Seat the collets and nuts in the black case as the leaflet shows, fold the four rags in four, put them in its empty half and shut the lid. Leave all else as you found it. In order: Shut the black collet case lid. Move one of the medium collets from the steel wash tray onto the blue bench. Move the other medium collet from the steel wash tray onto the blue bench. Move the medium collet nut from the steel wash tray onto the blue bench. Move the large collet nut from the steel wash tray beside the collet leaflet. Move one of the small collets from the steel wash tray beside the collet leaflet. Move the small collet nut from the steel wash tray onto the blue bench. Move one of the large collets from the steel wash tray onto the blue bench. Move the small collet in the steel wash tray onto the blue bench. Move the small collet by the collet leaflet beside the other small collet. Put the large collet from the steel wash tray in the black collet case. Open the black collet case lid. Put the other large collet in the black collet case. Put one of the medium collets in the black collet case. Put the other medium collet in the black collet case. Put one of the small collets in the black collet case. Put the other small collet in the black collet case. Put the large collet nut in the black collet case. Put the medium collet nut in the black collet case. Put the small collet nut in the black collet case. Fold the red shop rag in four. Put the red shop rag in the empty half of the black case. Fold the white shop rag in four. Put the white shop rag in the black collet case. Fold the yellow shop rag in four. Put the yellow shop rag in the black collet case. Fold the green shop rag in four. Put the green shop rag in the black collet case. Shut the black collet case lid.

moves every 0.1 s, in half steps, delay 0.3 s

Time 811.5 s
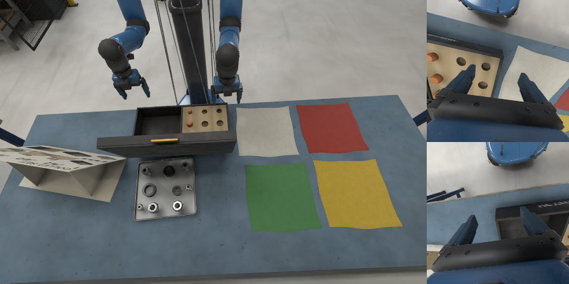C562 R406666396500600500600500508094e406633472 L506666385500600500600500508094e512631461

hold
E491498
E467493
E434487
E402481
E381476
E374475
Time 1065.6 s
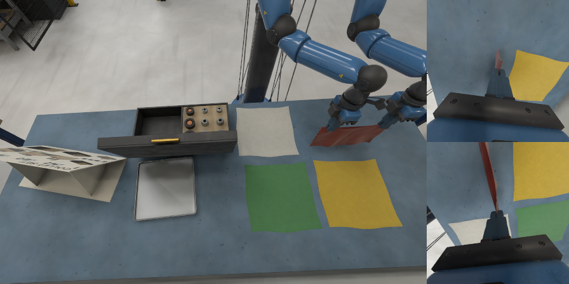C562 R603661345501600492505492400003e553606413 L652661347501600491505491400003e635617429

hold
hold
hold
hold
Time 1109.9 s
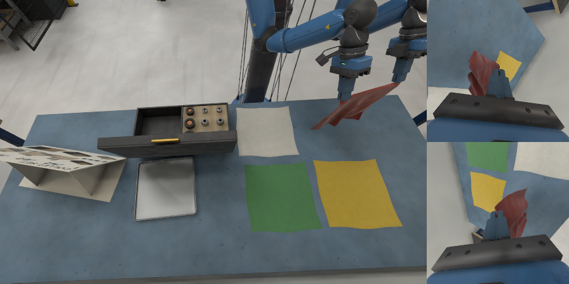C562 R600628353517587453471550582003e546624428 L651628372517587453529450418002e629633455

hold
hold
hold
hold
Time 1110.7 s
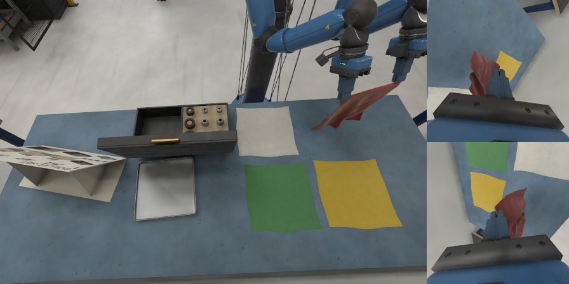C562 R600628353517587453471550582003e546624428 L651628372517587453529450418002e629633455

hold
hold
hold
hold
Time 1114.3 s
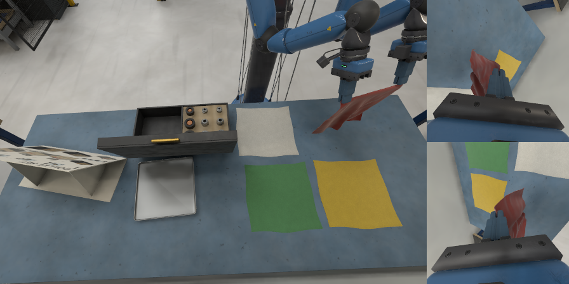C562 R601628349515587453475549583003e548622424 L652628366515587453527451417002e630632449

R503518462506520502500 L511502439502512498500
R502530480506520500500 L509504441502512500500
R499536508504512500500 L509510443502514500500
R497534534 L508518450504514500500
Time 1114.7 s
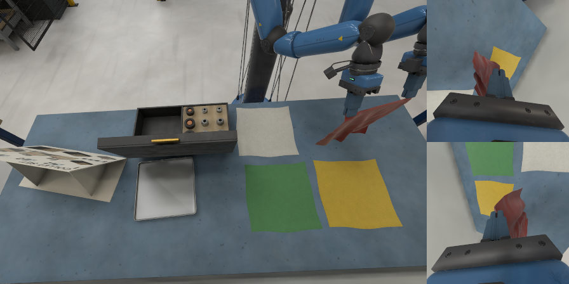C562 R602631336506589455488546588003e553617417 L654629351510588454518453414002e633629438

R496534546 L504530480504512500500
R494534546 L499540516504508500500
R494534548 L497540538502504500500
R496534546 L498536548
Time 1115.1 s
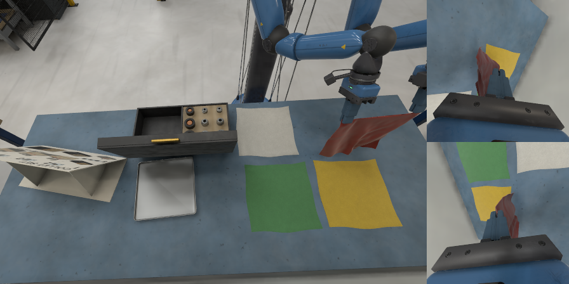C562 R602638340504590456493544589003e551620421 L656633341505589455510455411002e636626431

R496536544502500500500 L498538550
R494538544504500500500 L496540548
R495540542 L496540548502500500500
R497540540504500500500 L496542546
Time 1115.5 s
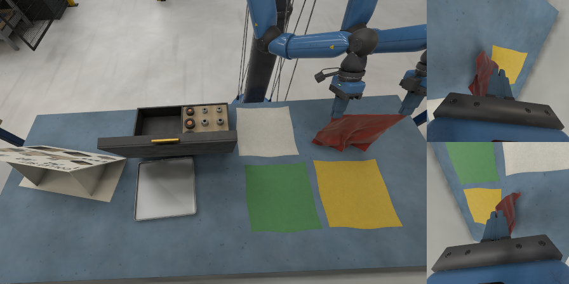C562 R601646350504590456492544589003e546625429 L655642349504590456508456410002e633630442

R497540540 L496542546502500500500
R495540540502500500500 L496544546504500500500
R495540542504500500500 L496544544504500500500
R497538542 L496544544
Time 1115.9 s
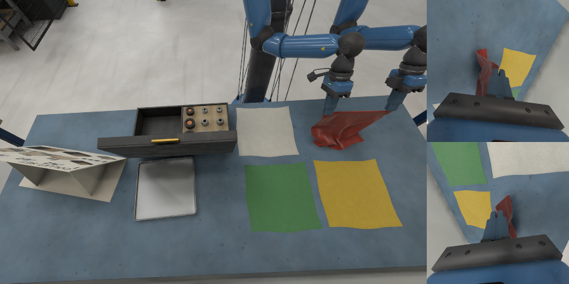C562 R600655359504591458492542591003e542628436 L654651360504590457508457410002e630633455

R497540540504500500500 L496544546504500500500
R495540540 L496544546
R495540540502500500500 L496544544504500498500
R497540542504500500500 L496544544504500498500
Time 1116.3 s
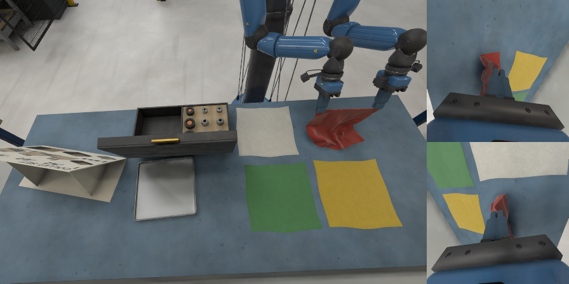C562 R599664369504592460492540591003e537630442 L653661370503591459508459409002e626633466

R497540542506500500500 L496544544504500500500
R497540542508500501500 L496544546506500500500
R497540542508500501500 L496544546508500501500
R497540542510500501500 L496544546510500501500
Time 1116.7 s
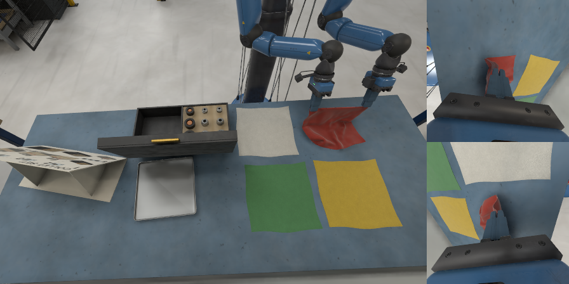C562 R599673378503593463492537592003e532632447 L652671380503593462508462408002e622633476

R495540542510500501500 L496544546510500499500
R497538542510500501500 L496544546510500499500
R497536538508500501500 L496540544510500501500
R495530532506500500500 L497534538508500501500
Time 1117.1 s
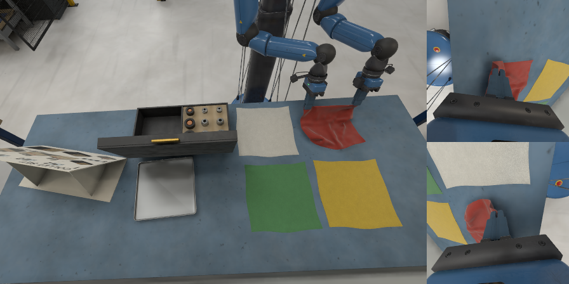C562 R598683387503595469492531595003e529633450 L652681390503595468508468406002e619631483

R498522526506500500500 L498528530506500500500
R499516518506500500522 L498520522504500500523
R497508508 L499510512
R498502502
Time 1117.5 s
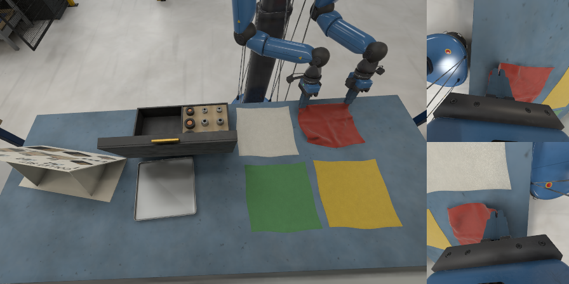C562 R597690395502597474492526596003e527633451 L651690399502597474508474404002e617630487

R500500500
hold
hold
hold
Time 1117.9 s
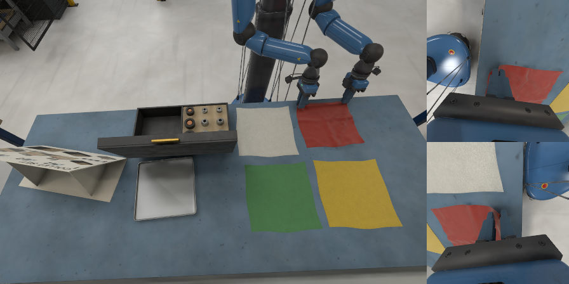C562 R597692397502597476492524597025e527633452 L651692401502597476508476403013e616630488

hold
R500482498 L500482496
R501466490500500500506 L501464490502500500506
R504468470508500501500 L498468470508500501500
R508480450516500501515 L496482448516500501515
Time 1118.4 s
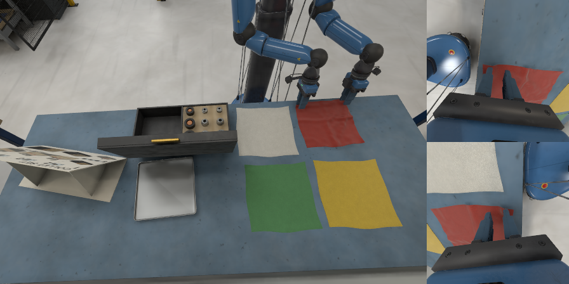C562 R597691397502597476492524597025e527633452 L651691401502597476508476403025e616630488

R512496431520502502500 L496496427522500502500
R512510423524502502506 L496510419524502502519
R510516431524502502500 L494518425522502502500
R506522446518502501500 L495520443520502502500
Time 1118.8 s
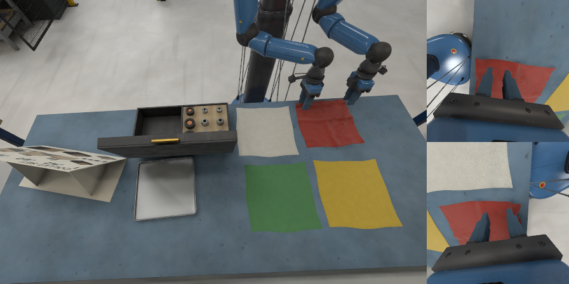C562 R598686389502599484492516598040e535631444 L650685393502599484508484402035e624633474

R502530470510500501500 L497528468
R501534490 L497534490502500502500
R500528500 L498530502
R500520502 L500522502
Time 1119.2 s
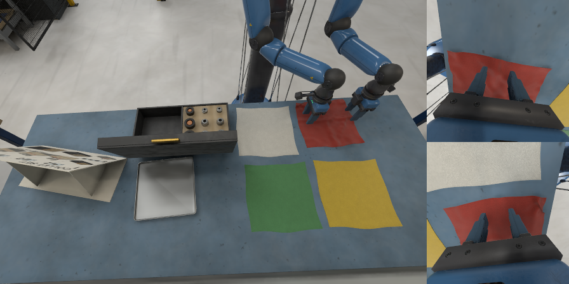C562 R600692374500600501493499600046e544626431 L649691377500600500507500400046e629633455

R500512502 L500512500
hold
hold
hold
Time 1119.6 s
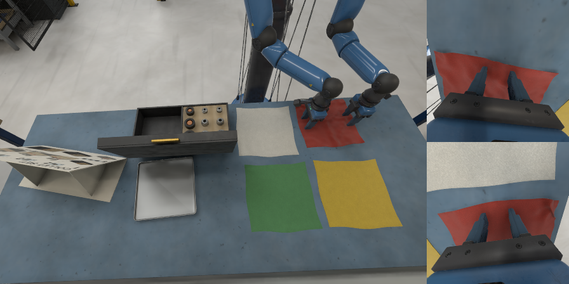C562 R600696374500600500493500600046e545626430 L649696377500600500507500400046e629633454

R500506500500500500490 L500504500500500500490
R500506500500500500490 L500504500500500500490
R500506500500500500490 L500504500500500500490
hold
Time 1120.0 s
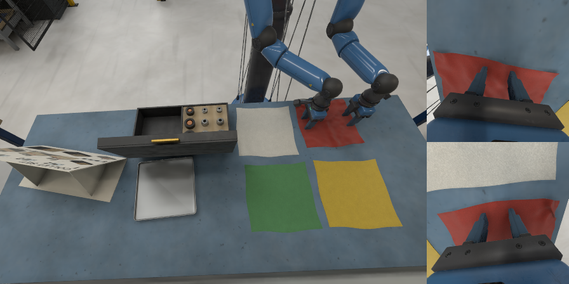C562 R600696374500600500493500600046e545626430 L649696377500600500507500400046e629633455

L500504500500500500503
R500506500500500500503
R500506500500500500493 L500504500500500500490
R500506502500500500490 L500504500500500500490
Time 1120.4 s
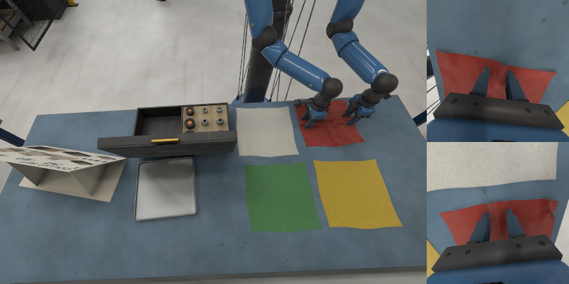C562 R600696374500600500493500600036e545626430 L649696377500600500507500400039e629633455

R500506502500500500490 L500504500500500502490
R498506502500500500490
hold
L500504500500500500503
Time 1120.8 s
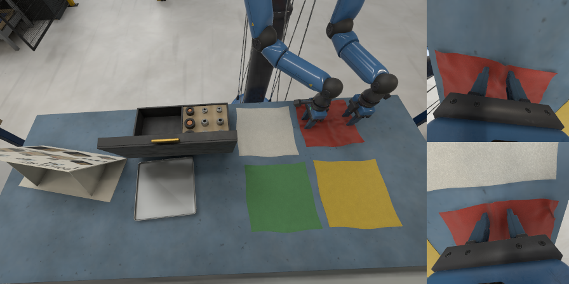C562 R600696374500600500493500600031e545626430 L649696377500600500507500400039e629633455

R498506500500500500493 L500504500502500500493
L500504500502500500490
L500504500500500500490
L500504500500500500490
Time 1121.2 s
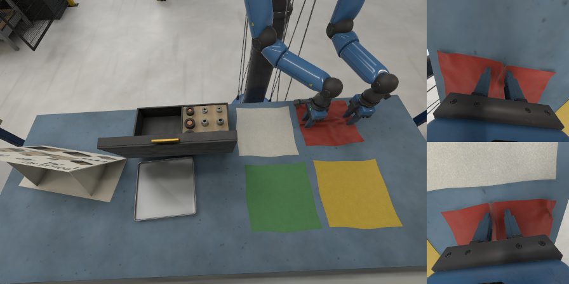C562 R600696374500600500493500600023e545626430 L649696377500600500507500400032e629633454

hold
hold
R500506500500500500503
L500504500500500500490
L500504502500500500503
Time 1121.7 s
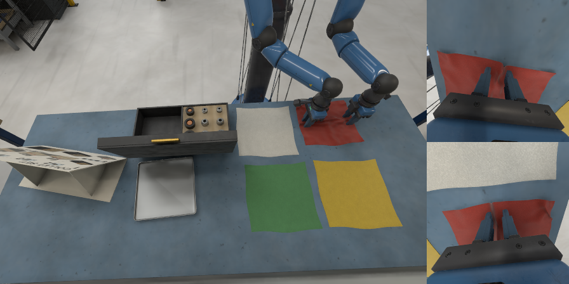C562 R600696374500600500493500600023e545626430 L649696377500600500507500400026e629633454

L500504502
R498506502500500500497
R498506502500500500490
R498506502502502500490 L500504500500500500490
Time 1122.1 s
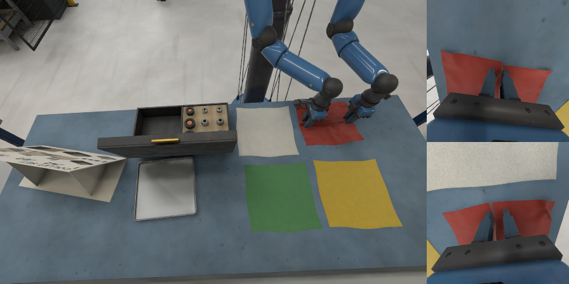C562 R600696374500600500493500600026e545626430 L649696377500600500507500400016e629633455

R498506502502502500490 L500504500500500500490
R500506500500500500500 L500504502500500500490
hold
hold
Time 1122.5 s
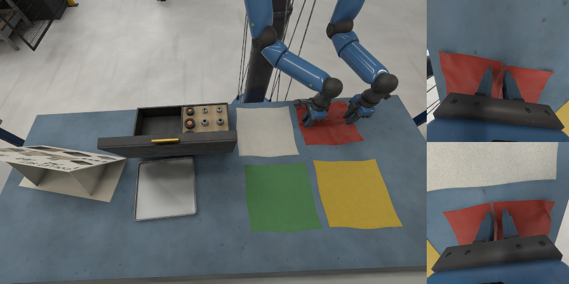C562 R600696374500600500493500600016e545626430 L649696377500600500507500400025e629633455

hold
R500506502500500500503
R500506502500500500492 L500504500502500502492
R498506500500500500492 L500504500502500502492
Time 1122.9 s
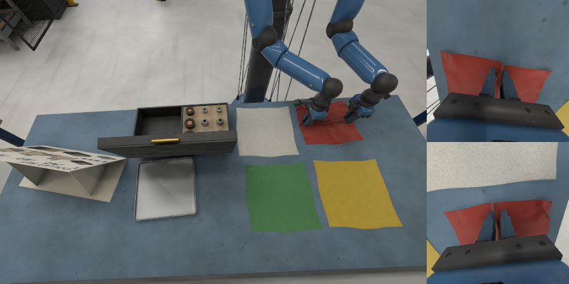C562 R600696374500600500493500600016e545626430 L649696377501600500507499400016e629633455

R498506500500500500492 L502504500500500500492
R500506502500500500494 L502504500500500500495
R500506502502500500495 L500504502500500500495
L500504502500500500495
R498506502500500500500 L502504500500500500495
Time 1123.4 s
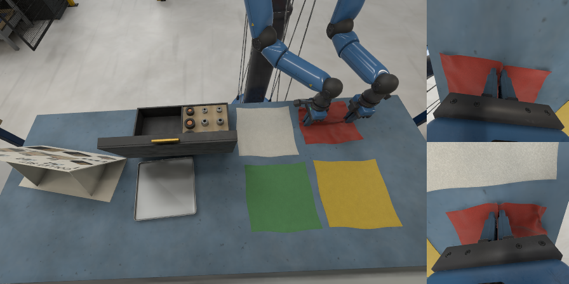C562 R600696374500600500493500600008e545626430 L649696377500600500507500400010e629633454

L502504500500500500495
hold
hold
hold
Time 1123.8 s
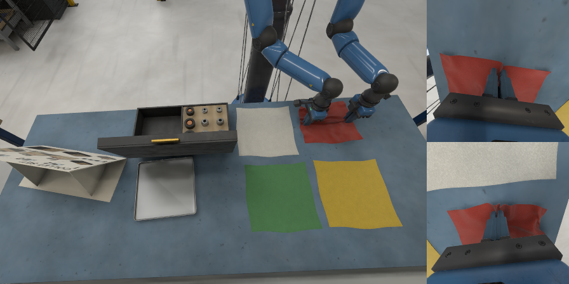C562 R600696374500600500493500600003e545626430 L649696377500600500507500400009e629633455

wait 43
R500490506500504500500 L504490500500504500500
R503472510498508500500 L504474498500506500500
R505458512498508500500 L506460496498508498500
R505450514498510500500 L508450499496510498500
R507446517496512500500 L506446498496510500500
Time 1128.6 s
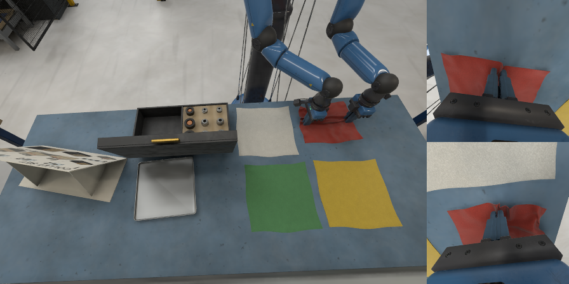C562 R600694375500600500495500600003e544627432 L649694377500600499505499400008e629633455

R507448519496510500500 L506448498498510500500
R509450519498510500500 L506450496498512500500
R512452521498512500500 L507450493498512500500
R516456525496518500500 L509454491498514498500
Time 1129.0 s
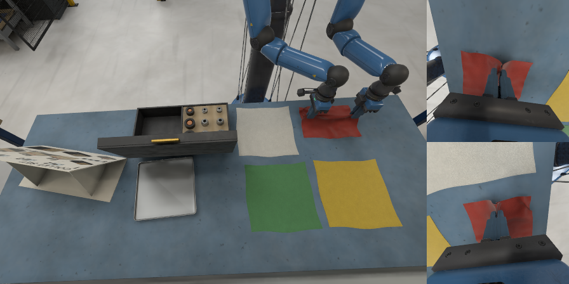C562 R602683378501600497503503600003e543628435 L650683376500600497498497400008e629633455

R518462530496524498500 L507462493496520498500
R520466532498528496500 L505470492496524498500
R519470534498532496500 L505474492496528496500
R521474536496532496500 L505476490496530496500
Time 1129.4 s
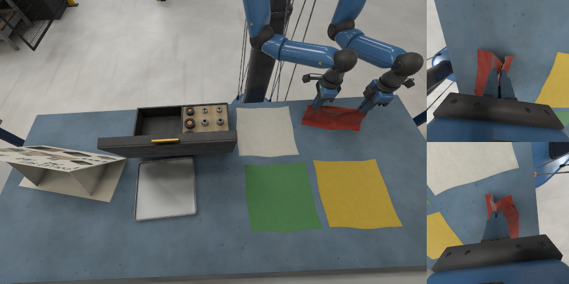C562 R605672383501600494515506599003e543628437 L652673375501600495487495401008e630632453

R523476536496532496500 L505478488498530496500
R523476534498530496500 L507478489498528496500
R524478532498526496500 L505478488496528496500
R518482528498522498500 L505478488496528496500
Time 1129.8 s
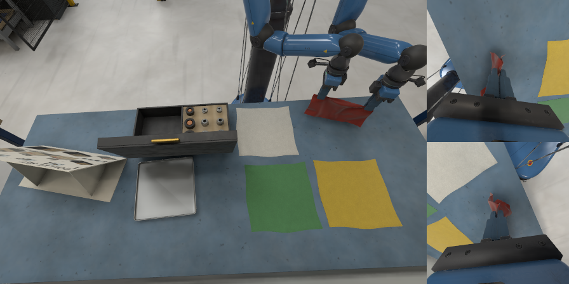C562 R609666391503600491538508592003e544628440 L653667373502600492466493406006e631632451

R512486521498518498500 L505480490496526496500
R507492511 L502488494498514498500
L500496498500504500500
hold
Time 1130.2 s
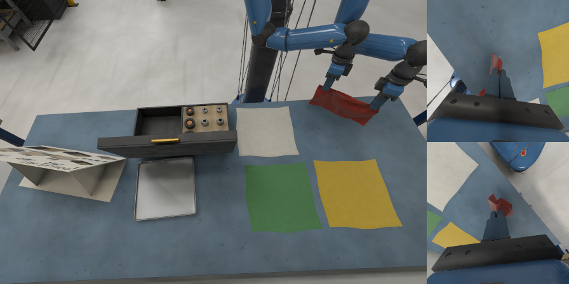C562 R614661398503599488557508582003e546628441 L655661370503599489444492418006e631632449

hold
hold
hold
hold
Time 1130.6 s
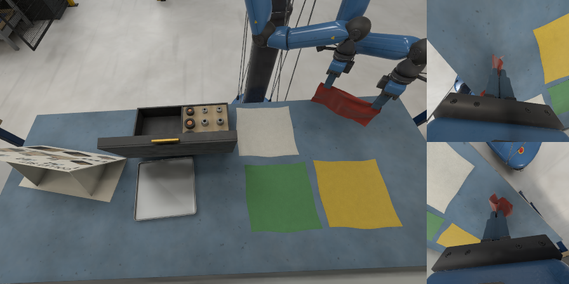C562 R615661398504599488558508581003e546628442 L654661370503599489442492419006e632632448

hold
hold
hold
hold
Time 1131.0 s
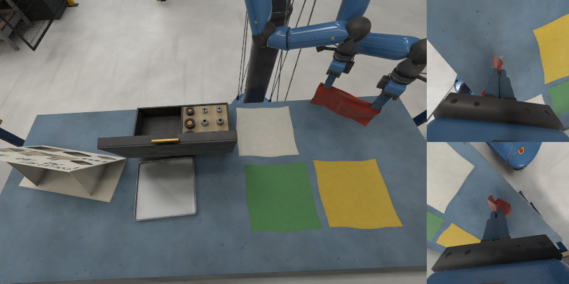C562 R615661398504599488557508581003e546628442 L654661370503599489442492419006e632632448

R491510491504500500500 L493508489502500500500
R482518478506500500500 L486518477504500500500
R478524470506500500500 L480524468506500498500
R475528466508500501500 L477526464506500498500
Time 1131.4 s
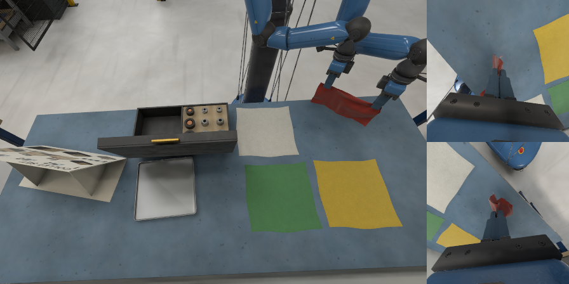C562 R614662397504599489557507582003e546628441 L654662369503599489442493419006e632631447

R475528466508500501500 L477526466508500499500
R475526468510500501500 L478526468508500501500
R476526470510500501500 L478526468508498501500
R476528468510500501500 L478526468510498499500
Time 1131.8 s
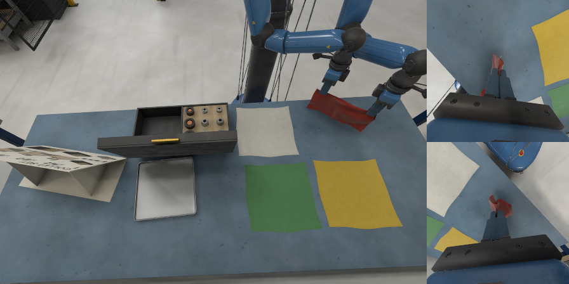C562 R610667391503600494558503582003e544628439 L650667363503600494442497418006e632630440

R475528468510500501500 L477526466510500499500
R475528468510500499500 L477528466508500499500
R476530470510500497500 L480528468508500497500
R478532470510500495500 L480528470509500493500
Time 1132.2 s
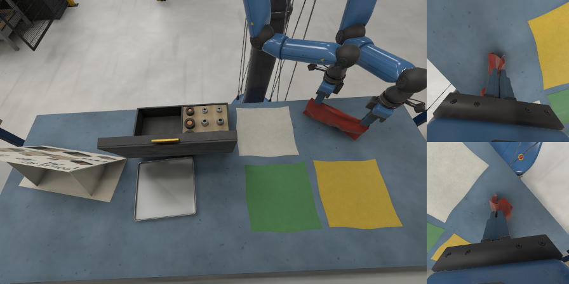C562 R604674383503600503558496582003e543627434 L644674355503600503443505418006e631627431

R478532472511500493500 L480530472509500493500
R478532472509500493500 L480530470509500493500
R478534472509500493500 L482532470509500493500
R478534474508500495500 L482534472506500495500
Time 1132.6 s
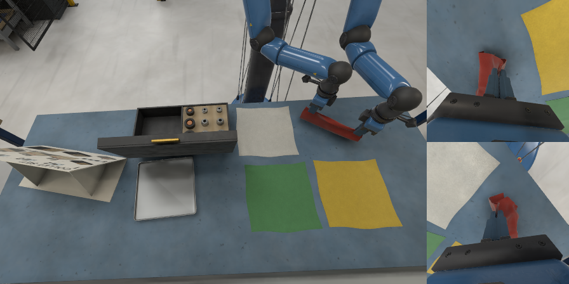C562 R600680377507599510557488581003e542626430 L640680349507599510443512419006e630622421

R482534476508500495500 L484532477506500495500
R484532481506500496500 L486528479504502494500
R487526485504500496500 L491524483502502496500
R491518489504500498517 L495516490502500498514
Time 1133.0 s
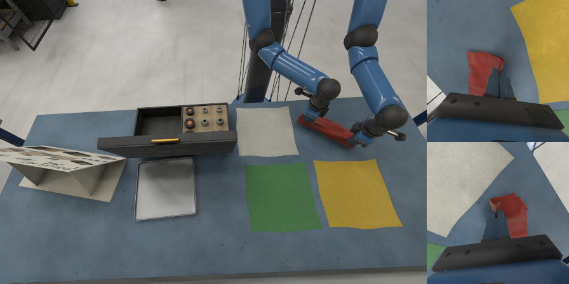C562 R595688370512598517556479580003e541625425 L635688342512598518444521420006e627615410

R492508495 L496506496
R496502500500500500500
hold
hold
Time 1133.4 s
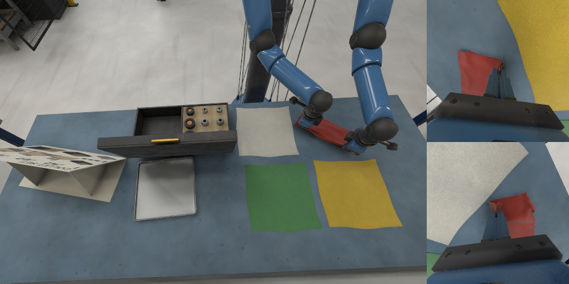C562 R593692368514597520556476579012e542624422 L633692339514597520444524421006e626610404

hold
hold
hold
R500482500 L500482500
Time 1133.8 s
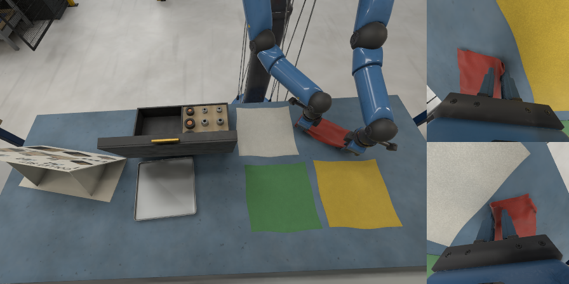C562 R593692368514597520556476579020e541624423 L633692340514597520444524421020e626610404

R502462500500498500503 L500464502
R502454498498494500500 L499454512498494500503
R502456496496488500508 L500454522496486502508
R502468496494478502500 L501468534494476504500
R502482494490470501505 L503484540492468503511
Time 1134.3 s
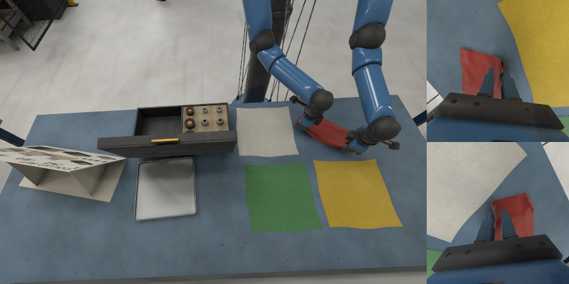C562 R593687368514597520555476580020e541624423 L633687340514597519445524420020e626613408

R503490492488466501500 L504492545492464503500
R503492492488464501505 L502492546490464505505
R503492492488464501500 L502492548490464505500
R505492492488466501506 L502494548490464505506
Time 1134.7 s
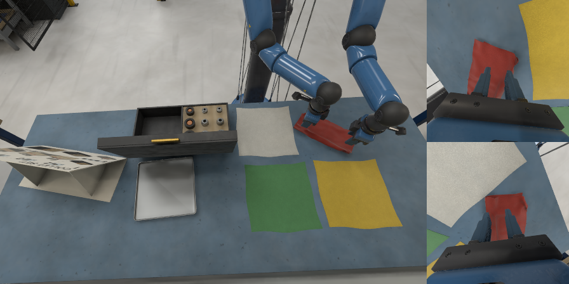C562 R594681366510598516539482590033e542624423 L634681347508598515461517410033e628621420

R505492492490466501500 L502494546490466503500
R505492490488464501505 L500492544492466503505
R505494490488464501500 L498496544492464505500
R505498490490466501504 L495500542490464505504
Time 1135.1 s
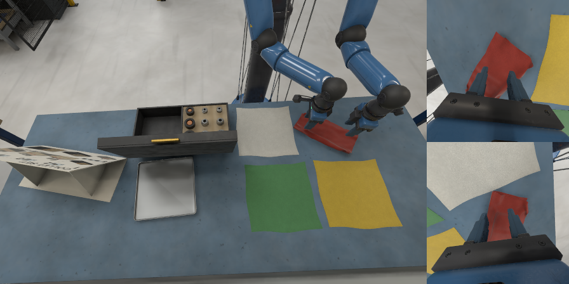C562 R595679365506599509513490599044e544624424 L634679358501600508487508401044e629628434

R507498489492466499500 L493502534492466501500
R511498487496464500503 L490502525498464502503
R515502485498464500500 L488504521500464502500
R515508483500464500504 L488506519500464500504
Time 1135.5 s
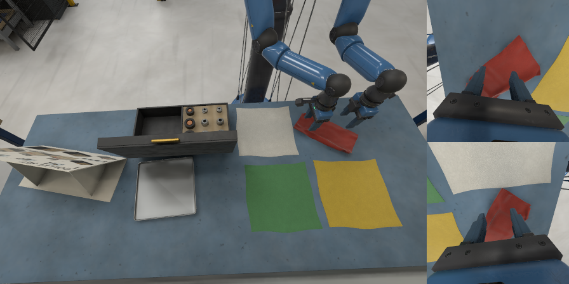C562 R596678362504600502486499599053e545624424 L634678367497600500515500401053e628632447

R515510483500462498500 L489508517500464500500
R517508483500462498503 L487508517500464502503
R517506483500464500500 L484508519500464502500
R515508485500464500504 L482508519500462500503
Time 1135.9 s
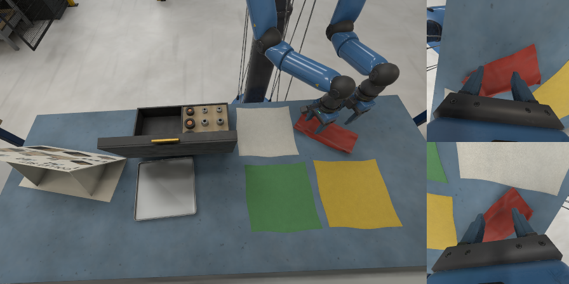C562 R599680358504600502455500589060e548621420 L631680372497600498545500411060e627633452

R515510485500464498500 L483510517500462500500
R517508483500464498503 L483510517500464500504
R515508483500464500500 L483508515500464502500
R515508485500466500500 L485508515500466502500
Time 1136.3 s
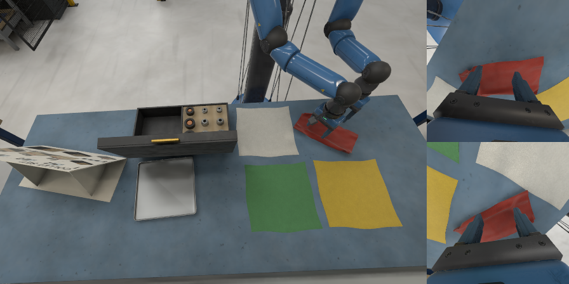C562 R603682355503600504431500573067e552617415 L627682376497600497569500427066e627633457

R511504491500478498500 L491506509500480500500
L498502504
hold
L500498502500500500500
